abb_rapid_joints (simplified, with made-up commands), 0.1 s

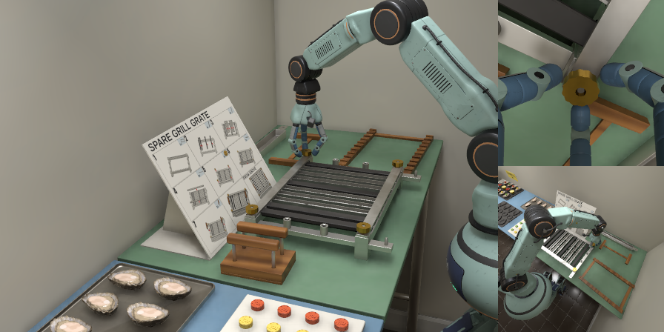R joints 40 32 83 7 58 -26, 414 -362 81, -1 0 -100, 95 -31 -1, 36, tips 0 -26 146, 23 14 147, -23 12 147. Torso joints 230. Base. Camera 328 1188 664, 16 -91 -38, -99 -15 -4
MoveAbsJ [40.4,32.0,83.5,7.2,57.6,-26.0], v10, fine, tool0;
g_MoveTo 35.9;
Set_thumb [0.0,-25.6,146.2];
Set_index [22.7,13.5,147.2];
Set_middle [-22.7,12.5,147.0];
Set_torso [230.4];
Set_base [0.0,0.0,0.0];

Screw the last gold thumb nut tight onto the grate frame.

MoveAbsJ [40.4,32.0,83.5,7.4,57.6,-53.7], v10, fine, tool0;
g_MoveTo 36.1;
Set_thumb [0.0,-24.9,146.2];
Set_index [22.8,13.5,147.1];
Set_middle [-22.8,12.5,146.9];
Set_base [-0.1,-0.1,0.0];
